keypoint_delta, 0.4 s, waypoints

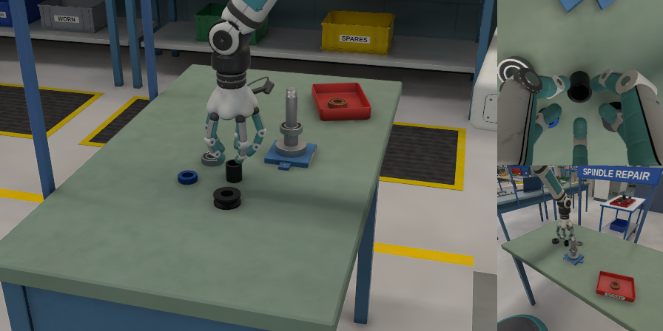R -43 654 1330, 0 100 0, -26 0 -97, 48, tips 0 -32 146, 30 -10 146, 19 26 147, -19 26 146, -31 -10 146. Base. Camera 724, -1 46 89, 100 2 0

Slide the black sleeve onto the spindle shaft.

R500527500500500501500499501t500500500i500500500m500500500r500500500l500500500 B500500500
